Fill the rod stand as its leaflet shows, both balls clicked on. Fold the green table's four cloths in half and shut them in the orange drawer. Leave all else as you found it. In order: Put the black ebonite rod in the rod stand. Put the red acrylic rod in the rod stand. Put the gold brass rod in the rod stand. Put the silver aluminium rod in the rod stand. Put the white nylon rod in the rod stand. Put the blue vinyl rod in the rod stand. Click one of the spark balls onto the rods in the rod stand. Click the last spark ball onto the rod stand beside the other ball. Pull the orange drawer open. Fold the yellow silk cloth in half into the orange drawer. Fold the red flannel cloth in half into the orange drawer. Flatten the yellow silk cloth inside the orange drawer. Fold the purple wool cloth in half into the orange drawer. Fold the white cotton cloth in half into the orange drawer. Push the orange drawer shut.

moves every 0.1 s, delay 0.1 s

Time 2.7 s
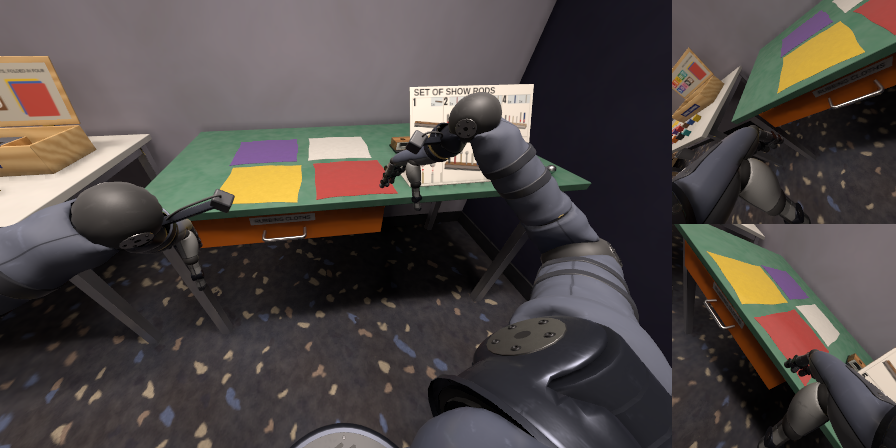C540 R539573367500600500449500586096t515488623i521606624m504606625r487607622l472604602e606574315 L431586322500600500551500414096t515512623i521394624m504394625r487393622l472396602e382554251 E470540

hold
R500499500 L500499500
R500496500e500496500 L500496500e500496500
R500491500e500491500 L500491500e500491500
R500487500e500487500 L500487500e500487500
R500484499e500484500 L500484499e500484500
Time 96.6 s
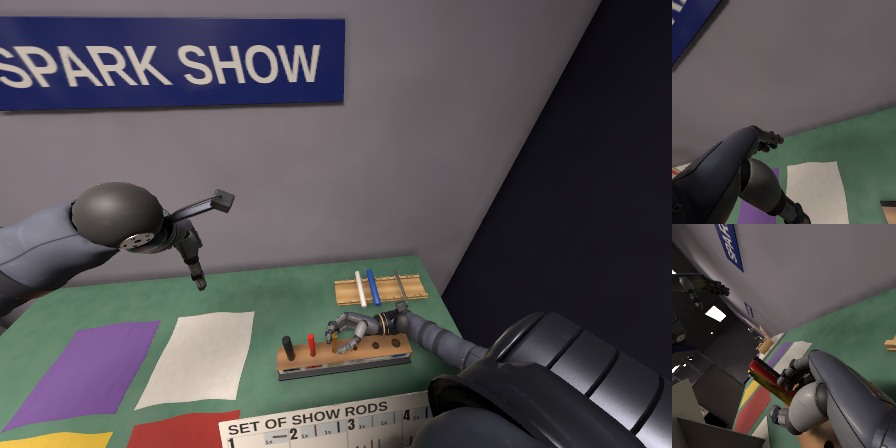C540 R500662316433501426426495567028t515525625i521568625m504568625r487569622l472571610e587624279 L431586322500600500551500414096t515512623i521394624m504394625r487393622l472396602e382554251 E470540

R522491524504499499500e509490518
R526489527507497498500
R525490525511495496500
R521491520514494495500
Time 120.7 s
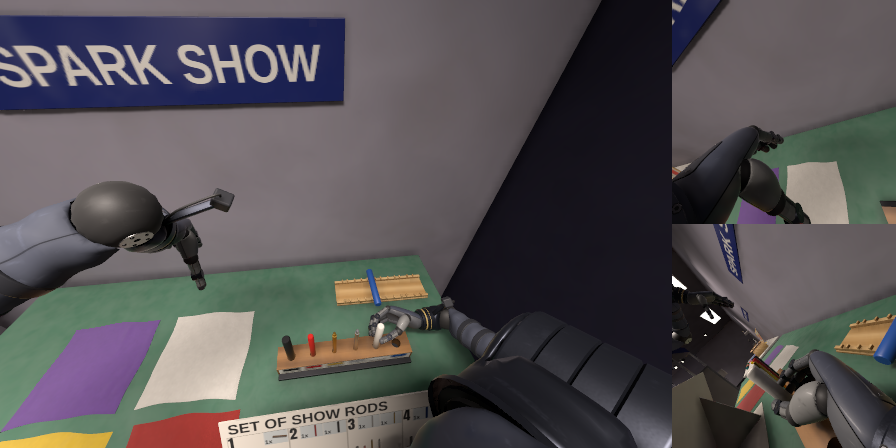C540 R531660320429504430430495571014t515534625i522563624m503562623r487571622l473572610e598617274 L431586322500600500551500414096t515512623i521394624m504394625r487393622l472396602e382554251 E470540

hold
R499502500
hold
hold
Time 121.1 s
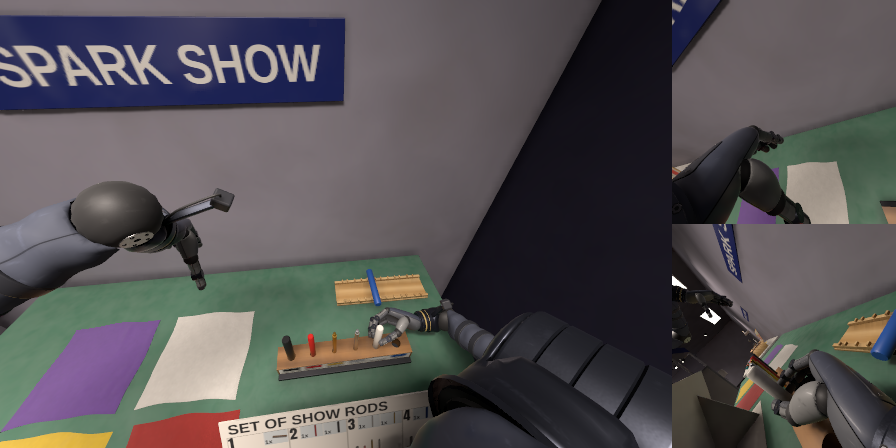C540 R531662319429504430430495571014t516534625i522563624m503562622r487571622l473572610e597619274 L431586322500600500551500414096t515512623i521394624m504394625r487393622l472396602e382554251 E470540

Rt500510497i500496499m500496498
Rt500503499i500499499m500498499
Rt500499500i500501500m500501500r500501500l500501500
Rt500498500i500502500m500502500r500503500l500503500
Rt500497500i500503500m500503500r500504500l500504500
Rt499496499i500504500m500504500r500505500l500505500
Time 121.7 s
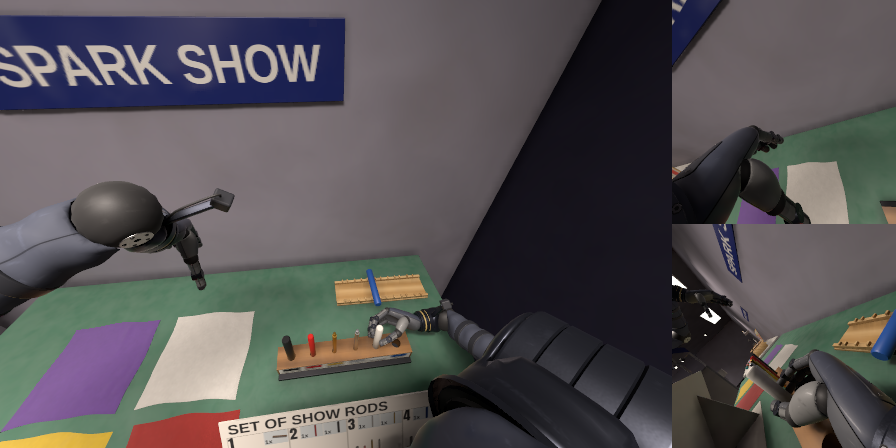C540 R531662319429504430430495571017t516532625i522565624m503564623r487572622l473573610e597619274 L431586322500600500551500414096t515512623i521394624m504394625r487393622l472396602e382554251 E470540

Rt499489499i500508501m500509501r500506500l500507500
Ri499506501m500507502r500502500l500503500
Rt500494500i499502501m501503502r500498500l500499500
Ri499500501r500495500l500496500
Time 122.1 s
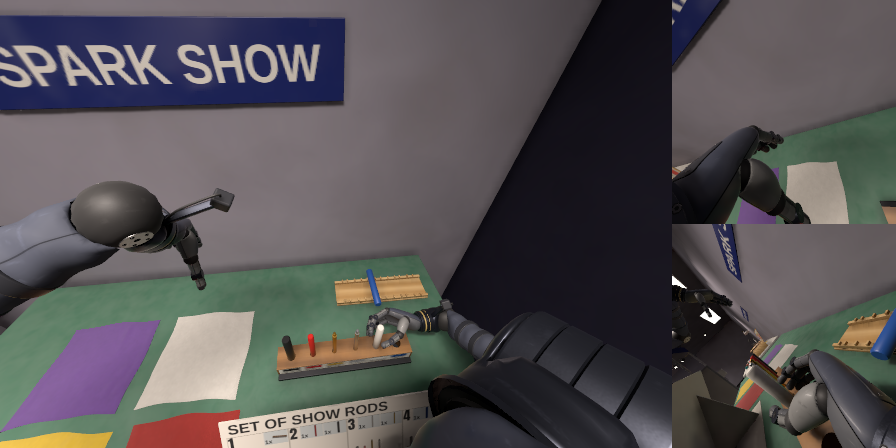C540 R531662319429504430430495571034t515523624i522572625m503572624r487578622l473580610e597619274 L431586322500600500551500414096t515512623i521394624m504394625r487393622l472396602e382554251 E470540

Rm500500501l500496500
Rl500497499
hold
hold
hold
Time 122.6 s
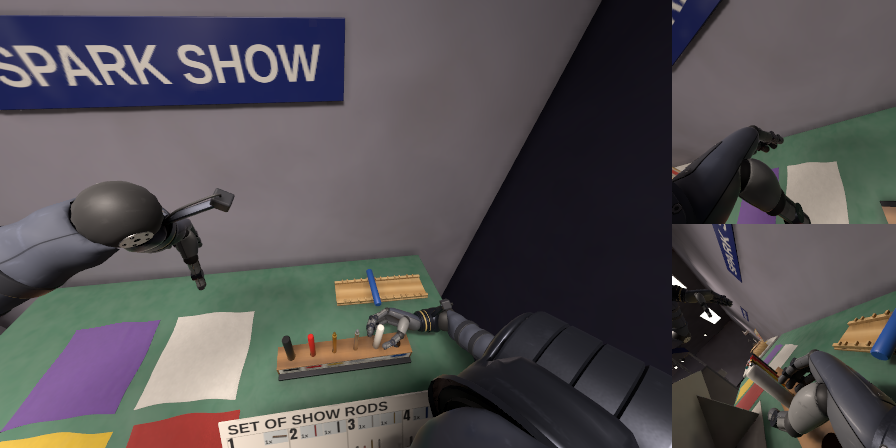C540 R531662319429504430430495571037t515521625i521572626m504572625r487573622l472575609e597619274 L431586322500600500551500414096t515512623i521394624m504394625r487393622l472396602e382554251 E470540

hold
R508497507t500499500i500502500m500502500r500501500l500501500
R516494515e503494514
R519490524504498499500e504491522
R517489527508496497500
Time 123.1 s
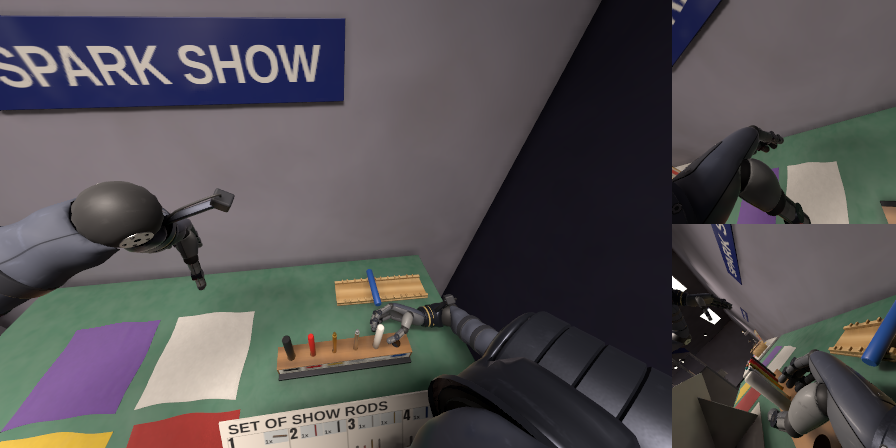C540 R535661324429505430430495571039t515520625i521574626m504574625r487574622l472576609e598618277 L431586323500600500551500414096t515512623i521394624m504394625r487393622l472396602e382554251 E470540

R510490524512495495500
R502491518514494494500
R498491515515493494500
R498491515515493494500
